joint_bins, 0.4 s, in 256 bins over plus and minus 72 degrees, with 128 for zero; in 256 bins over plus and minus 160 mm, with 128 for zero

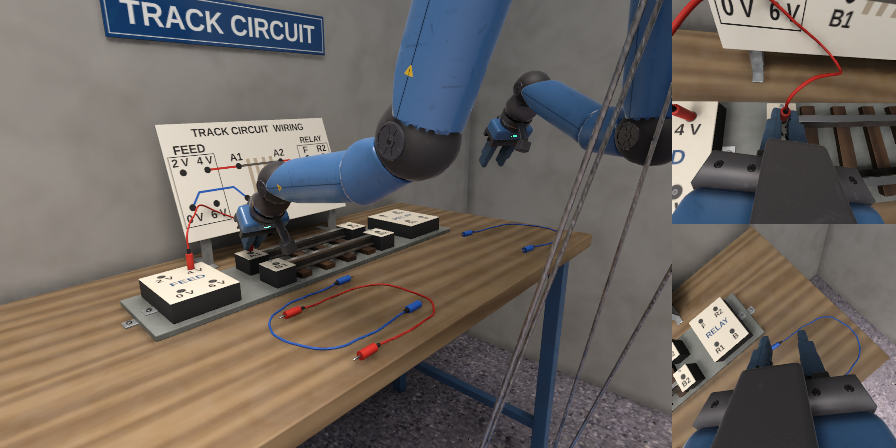R joints 32 -11 124 0 -73 0, 432 -436 211, 55 -34 -77, -53 -85 0, 38. L joints -3 13 69 10 -34 -13, 667 167 81, 74 -13 -67, -17 -98 0, 12. Torso joints 794. Base. Camera -102 607 342, 72 -65 -26, -68 -74 -4

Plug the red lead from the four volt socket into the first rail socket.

128 128 128 128 128 128 104 128 130 121 129 133 126 0 128 128 128 128
